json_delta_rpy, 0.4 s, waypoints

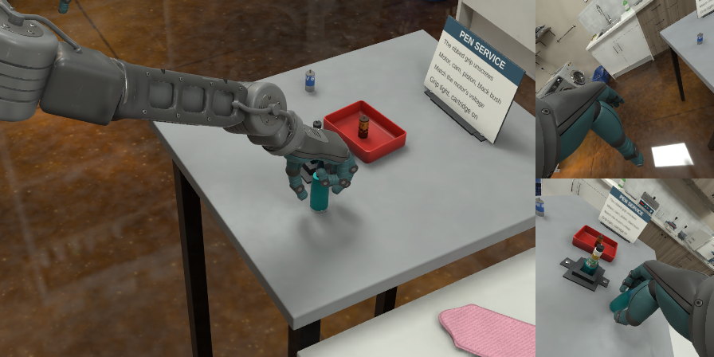R 369 -662 43, 3 -2 -100, 92 -39 4, 37, tips 15 21 124, 24 73 125, 6 73 125, -10 40 66. L 381 -77 137, 0 0 -100, -100 0 0, 96, tips 15 12 123, 21 -106 124, 4 -106 125, -13 -107 122. Camera -370 -1308 916, 53 54 -66, 71 -70 -1

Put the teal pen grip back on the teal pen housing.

{"right": {"position": {"x": 0.0, "y": 0.0, "z": -3.0}, "rotation": {"roll": -0.1, "pitch": 0.0, "yaw": 0.0}, "grip": 0.34, "thumb": {"thumb_x": 0.0, "thumb_y": 4.0, "thumb_z": 0.0}, "index": {"index_x": -1.0, "index_y": -5.0, "index_z": 0.0}, "middle": {"middle_x": 0.0, "middle_y": -5.0, "middle_z": 0.0}, "ring": {"ring_x": 0.0, "ring_y": 0.0, "ring_z": 0.1}}, "left": {"position": {"x": 0.0, "y": -0.1, "z": 0.0}}}
